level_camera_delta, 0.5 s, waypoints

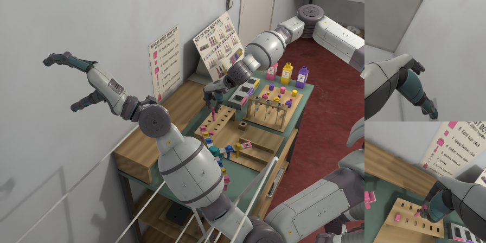R 115 951 1201, 0 100 -1, -76 1 65, 5, tips 21 40 153, 24 77 155, 9 55 79. L -320 456 687, -97 18 16, 17 98 -10, 119, tips 21 14 152, 30 -130 154, 6 -130 154. Camera 1158, -2 65 76, 100 4 0

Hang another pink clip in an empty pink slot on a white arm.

R578430339501538500495t501511497i501490497m500500500 L501500499i500500500m500500500
